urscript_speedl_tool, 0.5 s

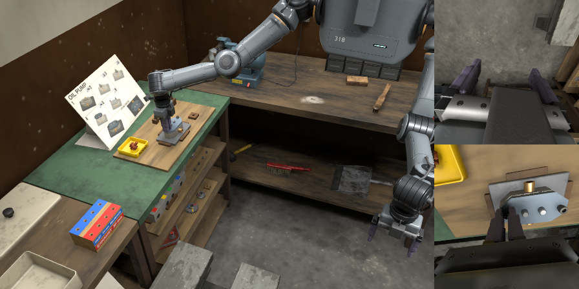R -271 959 1310, 0 100 0, 37 0 93, 12. L 444 883 617, 0 100 0, -85 0 52, 94. Base. Camera 1044, -3 63 78, 100 5 0

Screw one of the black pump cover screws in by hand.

speedl(in_tool([0.000, 0.001, 0.000, 0.00, 0.00, 0.82]), a=5) # right
rq_move(182) # right
speedl(in_tool([0.000, 0.000, 0.000, 0.00, 0.00, 0.00]), a=5) # left
rq_move(0) # left
set_base([0.000, 0.000, 0.000])
